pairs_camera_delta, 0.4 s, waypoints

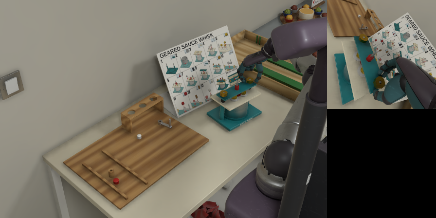R 376 -130 1919, 1 79 62, -98 -10 15, 41, tips 15 19 124, 24 75 125, 6 74 125, -10 40 66, -22 39 59. Base. Camera 1248, -1 -79 -62

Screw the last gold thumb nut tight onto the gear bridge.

rotation rx=+0.0 ry=+0.0 rz=+0.0 grip=-14 thumb thumb_x=+0 thumb_y=+7 thumb_z=+0 index index_x=+0 index_y=-9 index_z=+0 middle middle_x=+0 middle_y=-7 middle_z=+0 ring ring_x=+0 ring_y=+0 ring_z=+0 little little_x=+0 little_y=+0 little_z=+0 | base forward=+0 left=+0 turn_left=+0.0
